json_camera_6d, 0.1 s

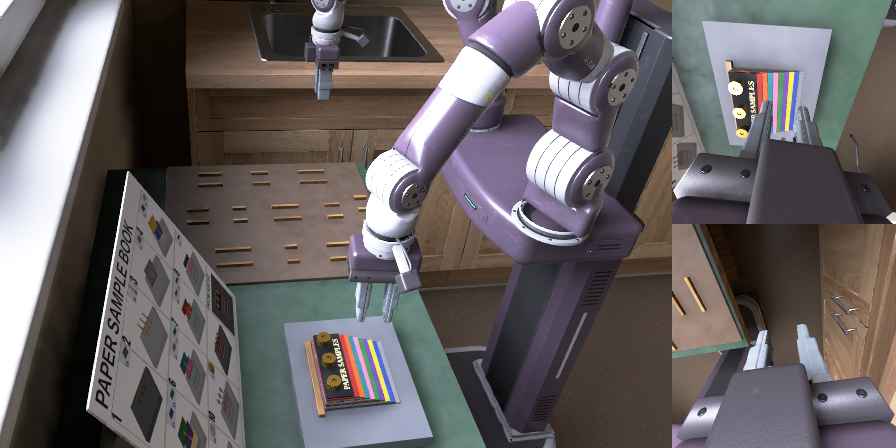R -33 -319 1483, -8 81 58, -19 -58 79, 32. L 56 127 910, -10 81 58, 99 4 11, 28. Base. Camera 1555, 8 -81 -59
{"right": {"position": [-0.033, -0.319, 1.483], "rotation": [-0.979, 0.046, -0.197, -0.186, -0.584, 0.790], "gripper": 0.032}, "left": {"position": [0.056, 0.127, 0.910], "rotation": [-0.061, -0.587, 0.808, 0.993, 0.044, 0.108], "gripper": 0.028}, "base": [0.000, 0.000, 0.000]}

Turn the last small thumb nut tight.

{"right": {"position": [-0.033, -0.319, 1.483], "rotation": [-0.979, 0.046, -0.197, -0.186, -0.584, 0.790], "gripper": 0.032}, "left": {"position": [0.081, 0.121, 0.908], "rotation": [-0.491, -0.543, 0.681, 0.867, -0.228, 0.443], "gripper": 0.028}, "base": [0.000, 0.000, 0.000]}
